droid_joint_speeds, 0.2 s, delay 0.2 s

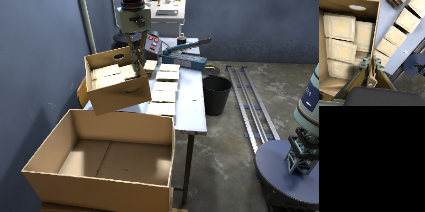R joints -6 51 71 0 60 72, 974 102 1001, -2 -1 -100, -91 -41 2, 4. Torso joints 143. Base. Camera 774 926 1409, 11 -79 -61, -99 -12 -2

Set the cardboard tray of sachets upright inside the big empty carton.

[-0.12, 0.05, -0.10, -0.01, 0.04, -0.56, 1.00, 0.000, 0.000, 0.000, 0.00]
